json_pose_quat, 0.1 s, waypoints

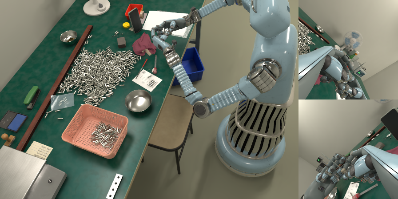R 649 -121 932, -18 98 0, 98 18 0, 9, tips 16 77 126, 25 103 126, 7 102 126, -9 65 58, -22 62 51. L 654 -109 973, -17 -99 2, -98 17 4, 18, tips 16 -72 126, 25 -106 127, 7 -106 127, -9 -63 72, -20 -61 63. Camera 213 1018 1996, 28 -51 -81, -93 -35 -10
{"right": {"position": [0.649, -0.121, 0.932], "rotation": [0.541, -0.452, -0.545, -0.454], "gripper": 0.009, "thumb": [0.016, 0.077, 0.126], "index": [0.025, 0.103, 0.126], "middle": [0.007, 0.102, 0.126], "ring": [-0.009, 0.065, 0.058], "little": [-0.022, 0.062, 0.051]}, "left": {"position": [0.654, -0.109, 0.973], "rotation": [0.556, 0.461, -0.525, 0.451], "gripper": 0.018, "thumb": [0.016, -0.072, 0.126], "index": [0.025, -0.106, 0.127], "middle": [0.007, -0.106, 0.127], "ring": [-0.009, -0.063, 0.072], "little": [-0.020, -0.061, 0.063]}}

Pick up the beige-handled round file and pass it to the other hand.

{"right": {"gripper": 0.000, "thumb": [0.017, 0.085, 0.124], "index": [0.024, 0.098, 0.125], "middle": [0.006, 0.098, 0.126], "ring": [-0.010, 0.065, 0.058], "little": [-0.021, 0.062, 0.051]}, "left": {"gripper": 0.013, "thumb": [0.016, -0.076, 0.127], "index": [0.025, -0.102, 0.127], "middle": [0.007, -0.101, 0.127], "little": [-0.020, -0.061, 0.062]}}
